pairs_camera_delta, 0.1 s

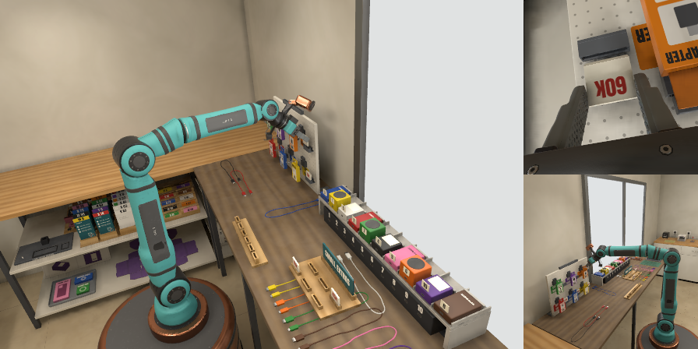R 181 -163 1656, 73 43 52, -35 -42 84, 45. Camera 1759, -11 -87 -48

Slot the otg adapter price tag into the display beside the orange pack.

position x=+5 y=+7 z=+5 rotation rx=-0.3 ry=+0.3 rz=+0.6 grip=-6
